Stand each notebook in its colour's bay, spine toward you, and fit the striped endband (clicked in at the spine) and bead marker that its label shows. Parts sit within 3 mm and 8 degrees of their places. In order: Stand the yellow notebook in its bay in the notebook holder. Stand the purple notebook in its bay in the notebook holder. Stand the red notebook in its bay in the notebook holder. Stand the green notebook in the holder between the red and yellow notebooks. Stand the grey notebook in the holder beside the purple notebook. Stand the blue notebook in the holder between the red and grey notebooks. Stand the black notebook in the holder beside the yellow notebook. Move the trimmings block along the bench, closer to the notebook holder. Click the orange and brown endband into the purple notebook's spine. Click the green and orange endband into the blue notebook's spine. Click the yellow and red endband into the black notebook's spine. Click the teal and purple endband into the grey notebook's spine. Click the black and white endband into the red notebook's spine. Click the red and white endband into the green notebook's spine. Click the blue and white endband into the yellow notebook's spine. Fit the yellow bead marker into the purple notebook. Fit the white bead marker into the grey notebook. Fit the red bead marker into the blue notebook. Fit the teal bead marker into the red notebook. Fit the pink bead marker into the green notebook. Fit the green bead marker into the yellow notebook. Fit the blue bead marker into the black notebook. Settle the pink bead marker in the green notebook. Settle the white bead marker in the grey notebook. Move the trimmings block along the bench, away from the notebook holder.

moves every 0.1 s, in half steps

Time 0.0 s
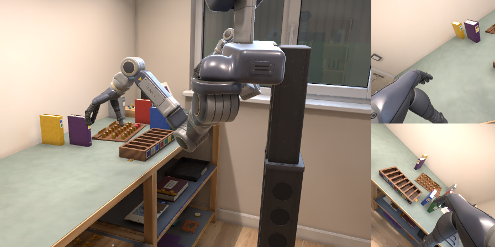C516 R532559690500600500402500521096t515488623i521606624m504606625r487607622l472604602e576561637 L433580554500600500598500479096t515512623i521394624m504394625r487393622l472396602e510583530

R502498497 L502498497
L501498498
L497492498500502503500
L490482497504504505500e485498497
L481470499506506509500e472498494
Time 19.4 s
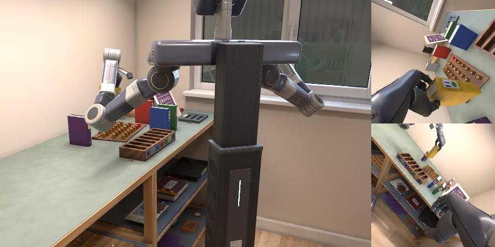C516 R582575682496599514402493518042t515518624i521575625m504575625r488576622l472578609e645577630 L415574668453586521467506406013t515472624i521432626m507455563r490457556l478459551e422584580

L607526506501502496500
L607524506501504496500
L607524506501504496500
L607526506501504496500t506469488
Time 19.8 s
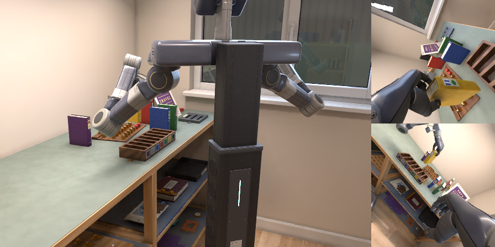C516 R582575682496599514402493518042t515518624i521575625m504575625r488576622l472578609e645577630 L439580670456587523465507406014t516472624i520432626m507455563r490457556l478459551e428590585

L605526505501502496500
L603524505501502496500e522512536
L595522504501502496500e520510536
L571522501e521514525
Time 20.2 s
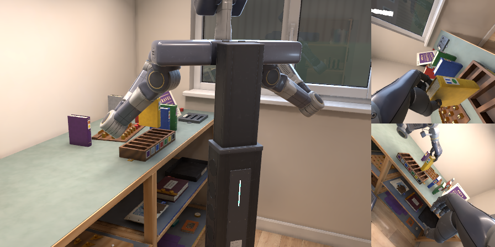C516 R582575682496599514402493518042t515518624i521575625m504575625r488576622l472578609e645577630 L461586672458587524464509407014t519473624i520432626m507455563r490457556l478459551e433593592

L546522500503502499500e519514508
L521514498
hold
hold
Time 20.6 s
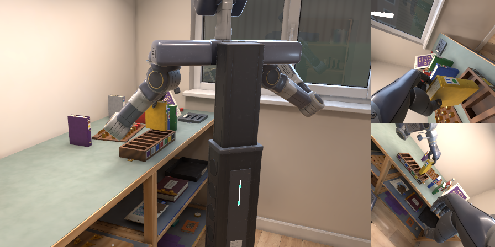C516 R582575682496599514402493518042t515518624i521575625m504575625r488576622l472578609e645577629 L468590672459587526464510407014t519473624i520432626m507455563r490457556l478459551e436596593

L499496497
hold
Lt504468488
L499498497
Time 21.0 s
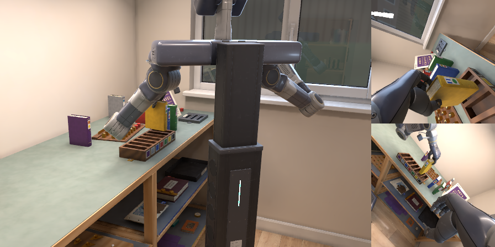C516 R582575682496599514402493518042t515518624i521575625m504575625r488576622l472578609e645577629 L467590672459587526464510407014t519473624i520432626m507455563r490457556l478459551e436596593

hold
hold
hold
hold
